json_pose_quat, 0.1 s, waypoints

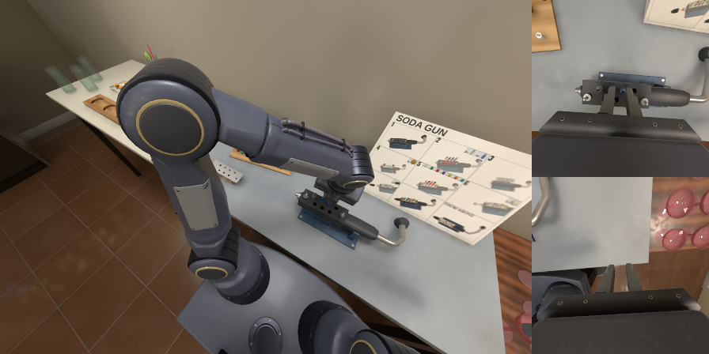R 266 -421 182, 0 0 -100, -1 -100 0, 20. L 374 14 134, 29 0 -96, 0 -100 0, 19. Base. Head 33 54. Camera 33 37 620, 49 31 -81, 54 -84 0
{"right": {"position": [0.266, -0.421, 0.182], "rotation": [0.000, -1.000, 0.003, -0.001], "gripper": 0.020}, "left": {"position": [0.374, 0.014, 0.134], "rotation": [0.001, -0.989, 0.002, -0.148], "gripper": 0.019}, "base": [0.000, 0.000, 0.000], "head": [0.567, 0.948]}

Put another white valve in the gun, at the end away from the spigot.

{"right": {"position": [0.266, -0.420, 0.182], "rotation": [-0.001, -1.000, 0.001, 0.000]}, "left": {"position": [0.405, 0.065, 0.146], "rotation": [-0.002, -0.990, 0.003, -0.144]}, "head": [0.562, 0.947]}
